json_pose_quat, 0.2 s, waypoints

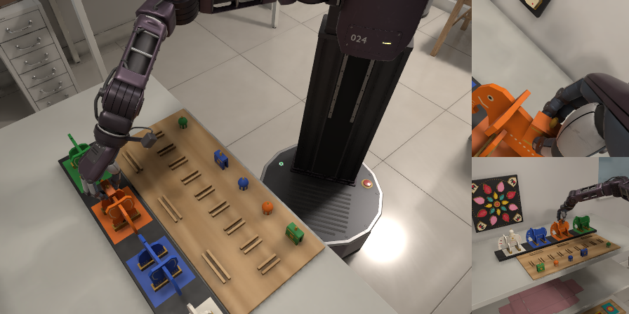R 595 -464 902, 4 3 -100, 88 -48 2, 12, tips 12 26 104, 20 52 104, 6 51 105, -8 36 48, -18 35 44. Base. Camera 909 -85 1536, -59 -19 -79, -29 96 -1
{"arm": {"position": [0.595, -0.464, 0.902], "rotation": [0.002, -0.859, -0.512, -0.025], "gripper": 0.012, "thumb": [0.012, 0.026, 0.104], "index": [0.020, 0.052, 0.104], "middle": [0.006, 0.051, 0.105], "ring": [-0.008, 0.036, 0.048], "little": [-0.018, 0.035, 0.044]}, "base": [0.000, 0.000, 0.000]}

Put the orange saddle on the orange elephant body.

{"arm": {"position": [0.593, -0.464, 0.886], "rotation": [0.004, -0.858, -0.512, -0.039], "gripper": 0.001, "thumb": [0.017, 0.063, 0.084], "index": [0.017, 0.036, 0.098], "middle": [0.004, 0.032, 0.095], "ring": [-0.008, 0.036, 0.047], "little": [-0.018, 0.034, 0.043]}}
